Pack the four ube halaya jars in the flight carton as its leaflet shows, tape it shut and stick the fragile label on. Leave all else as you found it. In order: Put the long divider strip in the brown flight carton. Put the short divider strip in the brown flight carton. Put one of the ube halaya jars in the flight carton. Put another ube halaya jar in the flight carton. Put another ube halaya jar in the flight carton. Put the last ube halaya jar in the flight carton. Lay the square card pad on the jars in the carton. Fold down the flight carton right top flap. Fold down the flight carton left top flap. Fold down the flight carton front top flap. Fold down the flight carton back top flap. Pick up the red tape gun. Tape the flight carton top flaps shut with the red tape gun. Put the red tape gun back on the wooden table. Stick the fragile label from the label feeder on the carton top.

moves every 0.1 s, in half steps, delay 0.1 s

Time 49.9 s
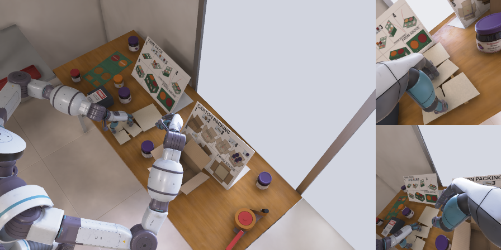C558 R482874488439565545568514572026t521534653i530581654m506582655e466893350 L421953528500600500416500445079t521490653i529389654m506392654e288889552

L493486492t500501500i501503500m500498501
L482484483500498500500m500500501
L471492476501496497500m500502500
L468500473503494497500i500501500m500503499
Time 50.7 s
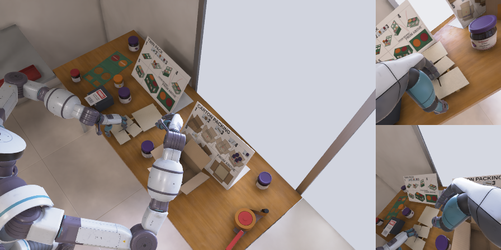C558 R482874488439565545568514572026t521534653i530581654m506582655e466893350 L414953522502600501418502442078t521491653i530393654m506392654e283891551

L494506496
L492506494e496496501
L492508494
L492510494
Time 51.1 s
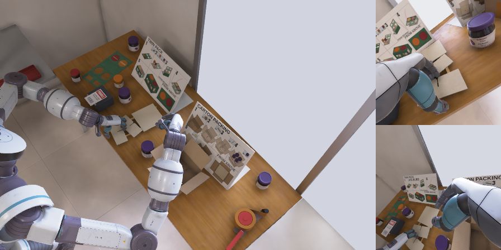C558 R482874488439565545568514572026t521534653i530581654m506582655e466893350 L412954521502600501418502443078t521491653i530393654m506392654e283890551

L492512494
L492518496m500502501
L495524497
L496524499m500504502
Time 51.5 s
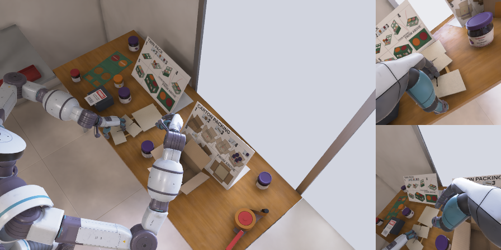C558 R482874488439565545568514572026t521534653i530581654m506582655e466893350 L412954520504600503418504443079t521491653i530393654m506390653e282891551

Lm500505502
hold
hold
L497504499m501505502
L497486499m501506502
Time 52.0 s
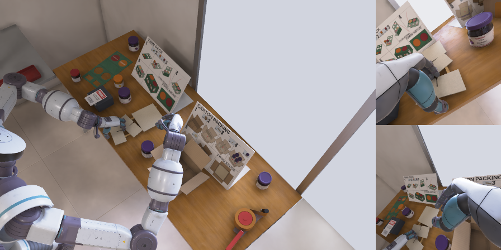C558 R482874488439565545568514572026t521534653i530581654m506582655e466893349 L412954520504600504418506443079t521491653i530393654m506391654e281891551

L500470500m501506502
L503456501e505476509
L503452501m499498499e506474511
L501458502m499497498e504480507
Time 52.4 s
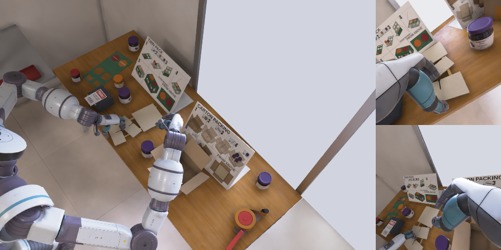C558 R482874488439565545568514572026t521534653i530581654m506582655e466893350 L412948520502600501418502443076t521491653i530393654m507396656e282887553

L500474500e503488503
Lm500498500
L500500500
hold
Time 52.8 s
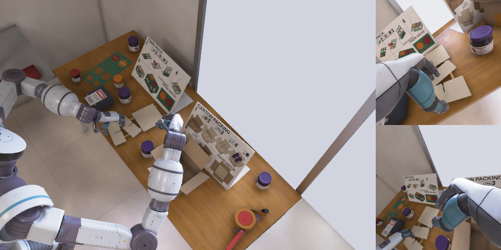C558 R482874488439565545568514572026t521534653i530581654m506582655e466893350 L411943520502600501418502442078t521491653i530393654m506393654e282886553

L502502499500502500500
L503518491500512500500
L503534484500520500500
L503540484500522500500
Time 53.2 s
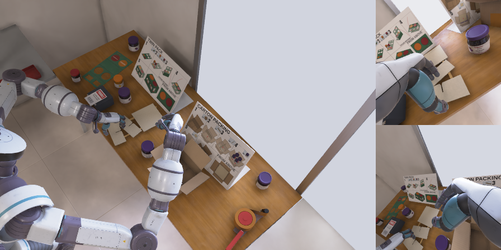C558 R482874488439565545568514572026t521534653i530581654m506582655e466893350 L412946518501600501414502449078t521491653i530393654m506393655e282887553

L502534487500518500500
L501526491
L501520496
L499516498499500498500
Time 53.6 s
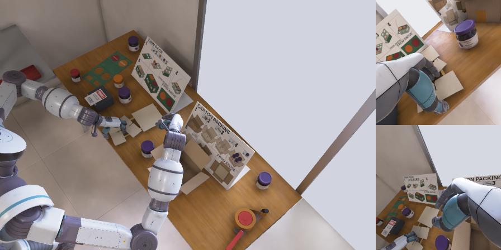C558 R482874488439565545568514572026t521534653i530581654m506582655e466893350 L413952517501600501410502456078t521491653i530393654m506393655e281889552

L497512499
L494508500
L493506498
L495504497
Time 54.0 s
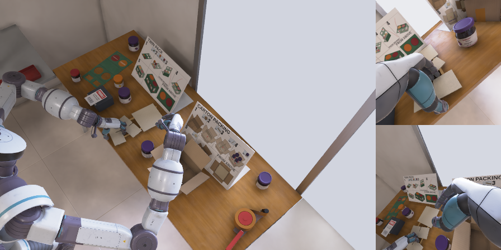C558 R482874488439565545568514572026t521534653i530581654m506582655e466893350 L412954516502600501410502456078t521491653i530393654m506393655e280890551

hold
hold
hold
L500504500
L500508500
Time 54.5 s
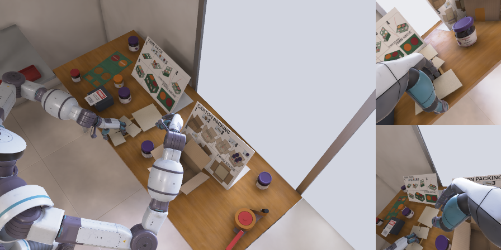C558 R482874488439565545568514572026t521534653i530581654m506582655e466893350 L411954516502600501410502456078t521491653i530393654m506393655e280890551

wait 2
L500500500
hold
L500502500
L500508500
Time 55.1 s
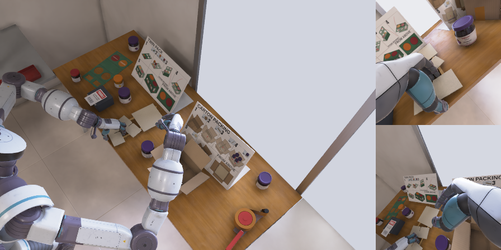C558 R482874488439565545568514572026t521534653i530581654m506582655e466893350 L411955516502600501410502456078t521491653i530393654m506393655e280890551

L500512500e503498501
L500510500
hold
hold
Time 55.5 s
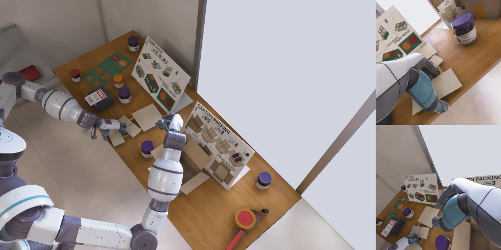C558 R482874488439565545568514572026t521534653i530581654m506582655e466893350 L411957516502600501410502456078t521491653i530393654m506393655e280890551

L500504500
L500506500
Lm500499500
hold
hold
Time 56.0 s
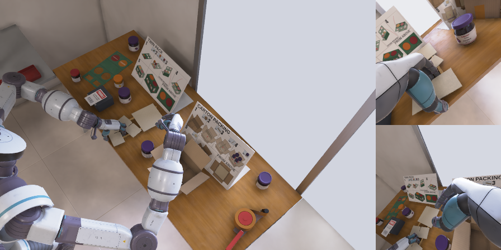C558 R482874488439565545568514572026t521534653i530581654m506582655e466893350 L411957516502600501410503456078t521491653i530393654m506393654e280890551

L500502500
L500500500
hold
L500500500
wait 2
Lt500497500i500504500m500503500
Lt500493500i500508500m500507500
Lt500490500i500511500m500510500
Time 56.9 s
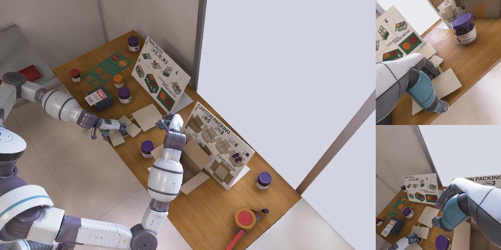C558 R482874488439565545568514572026t521534653i530581654m506582655e466893350 L411957516502600501410502456070t521488653i530398654m506396654e280890551

Lt500489500i500511500m500512500
Lt500501500i500499500m500512500
Lt500498500i500501500m500499500
Lt501493500i500503500m500499500
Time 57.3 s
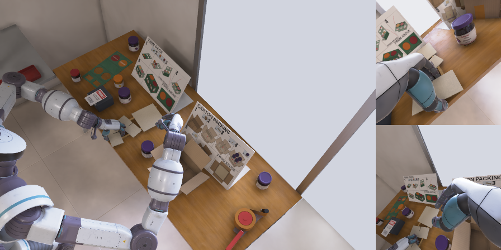C558 R482874488439565545568514572026t521534653i530581654m506582655e466893350 L411957516502600501410502456067t521489653i530400655m506403655e280890551

Lt501486499i500507499m500499499
Lt500488499
Lt500488499i500508499m500504499
hold
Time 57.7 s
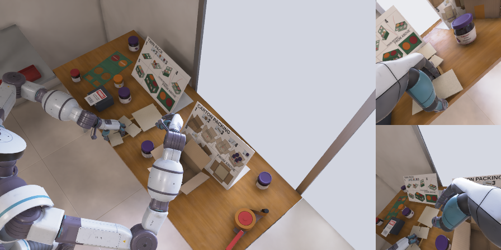C558 R482874488439565545568514572026t521534653i530581654m506582655e466893350 L411957516502600501410502456065t521486653i530402654m506401654e280890551

hold
L501494502
L501488502
L500484500
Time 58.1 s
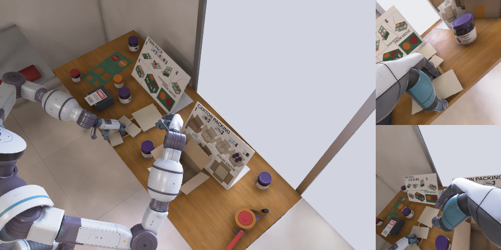C558 R482874488439565545568514572026t521534653i530581654m506582655e466893350 L411956516502600501410502456054t521480653i530406654m506403654e280890551

L499484498t501491499i500506500m500505500
L500484500t500493499i500506500m500505500
L500486500m500506500
L500490500t500495500i500505500m500505500
